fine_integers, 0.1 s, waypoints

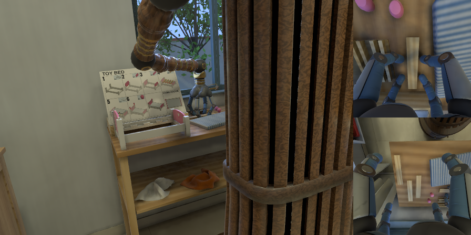R 518 -398 943, 0 0 -100, 73 68 0, 195, tips 0 -110 179, 109 0 179, 0 109 179, -109 0 179. L 678 -140 778, 0 0 -100, -74 -68 0, 65, tips 0 42 179, 43 0 179, 0 -43 179, -43 0 179. Base. Camera -561 496 1144, 90 -34 -26, -38 -92 -8
51823,-39794,94256,-12471,-28811,-36,19540,0,-10967,17889,10949,0,17895,1,10943,17897,-10948,0,17895,67845,-13983,77833,-28767,12623,25,6549,0,4232,17909,4257,18,17885,12,-4277,17872,-4260,2,17899,0,0,0

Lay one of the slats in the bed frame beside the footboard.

51834,-39808,94240,-12290,-28908,-10,19540,0,-10956,17894,10935,2,17900,1,10935,17900,-10935,2,17900,67762,-13914,77684,-28769,12621,25,5478,0,3602,17910,3858,18,17884,12,-3783,17872,-3821,1,17899,-44,-8,3
